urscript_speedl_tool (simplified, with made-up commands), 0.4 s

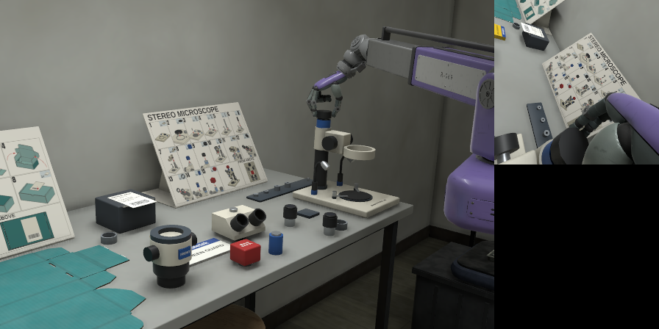R 249 259 1725, 0 100 0, -100 0 7, 43, tips 15 18 122, 24 76 123, 7 76 123, -8 31 78, -18 32 70. Base. Camera 530, 1 24 97, 100 -3 0

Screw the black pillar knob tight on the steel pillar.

speedl(in_tool([0.002, -0.001, 0.001, 0.01, 0.00, 1.92]), a=5)
rq_move(140)
set_thumb([0.002, -0.001, 0.000])
set_index([0.000, 0.008, 0.000])
set_middle([0.000, 0.000, 0.001])
set_ring([0.000, 0.000, 0.000])
set_little([0.000, 0.000, 0.000])
set_base([0.000, 0.000, 0.000])
